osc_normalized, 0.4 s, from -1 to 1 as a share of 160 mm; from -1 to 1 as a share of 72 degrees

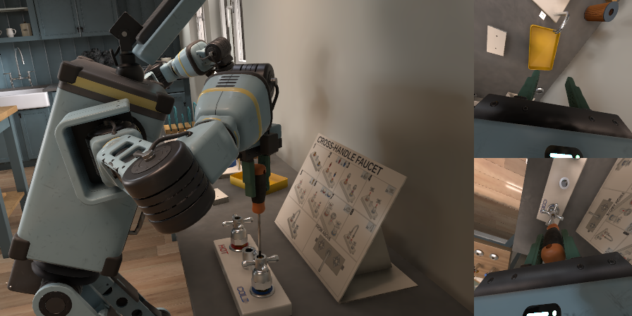R 322 -351 268, -2 -1 -100, 83 56 -2, 33. L 467 350 315, 30 6 -95, 88 36 30, 50. Base. Camera 111 -1109 570, 21 93 -29, 97 -24 -7

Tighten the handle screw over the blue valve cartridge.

[0.002, 0.002, -0.002, 0.007, 0.003, 0.439, 1.00, 0.000, 0.000, 0.000, 0.000, 0.000, 0.000, 0.08, 0.000, 0.000, 0.000]
